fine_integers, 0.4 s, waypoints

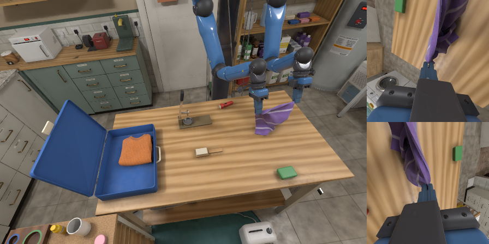R 609 -36 186, 41 7 -91, 91 6 41, 4. L 579 181 189, 43 -3 -90, -89 -14 -43, 2. Base. Camera 1171 -444 837, -66 2 -75, 13 99 -8
60945,-3596,18617,19328,20823,4892,363,57929,18088,18948,-21272,18558,-5118,189,0,0,0

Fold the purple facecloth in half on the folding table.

61112,-6131,22303,19447,19002,5976,298,61460,16514,22412,-19071,19463,-6018,57,3,-4,-2
